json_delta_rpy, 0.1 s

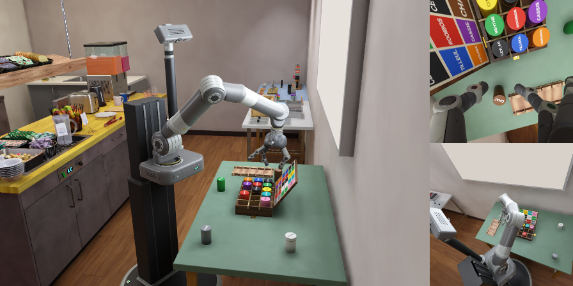R 431 395 136, -7 -1 -100, -97 -21 7, 54, tips 0 -40 176, 30 124 157, 0 38 178, -30 124 158. Base. Camera 1391 -1097 864, -64 70 -33, 74 67 -3

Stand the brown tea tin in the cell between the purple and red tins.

{"arm": {"position": {"x": -5.2, "y": 20.1, "z": -4.9}, "rotation": {"roll": 0.0, "pitch": -0.8, "yaw": 6.7}, "ring": {"ring_x": 0.0, "ring_y": 0.8, "ring_z": -1.0}}}
